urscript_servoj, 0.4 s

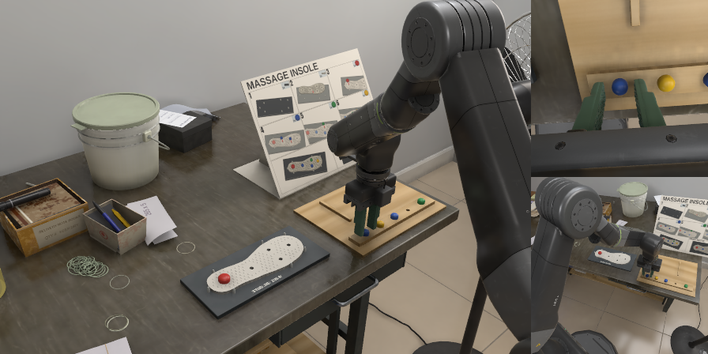R joints 3 55 74 0 52 -20, 632 -93 788, 0 0 -100, 30 -96 0, 30. Torso joints 405. Base. Camera -170 473 1473, 80 -33 -51, -38 -93 0
servoj([0.0495, 0.9535, 1.2846, 0.0039, 0.9002, -0.3527])
rq_move(185)
set_torso([0.405])
set_base([0.000, 0.000, 0.0000])

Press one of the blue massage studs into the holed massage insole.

servoj([0.0485, 0.9644, 1.2874, 0.0040, 0.8860, -0.3517])
set_base([0.000, 0.000, -0.0004])
